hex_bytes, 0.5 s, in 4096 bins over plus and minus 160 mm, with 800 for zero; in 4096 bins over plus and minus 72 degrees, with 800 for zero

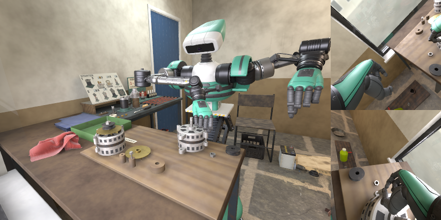R 161 269 627, 1 100 2, 8 2 -100, 1, tips 18 35 106, 19 58 108, 7 45 66, -10 42 58, -22 41 53. L 397 151 477, 1 100 0, 73 0 69, 19, tips 15 -23 124, 15 -71 125, 6 -44 74, -10 -40 66, -21 -39 60. Base. Camera 371, -1 25 97, 100 5 0

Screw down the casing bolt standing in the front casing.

7F37F37FD801810D58FFF8047F18068008008008008047E37FF8077EF7FD8087F1800800800800800800CCA800800800800800800800800800800800800800800800800800800
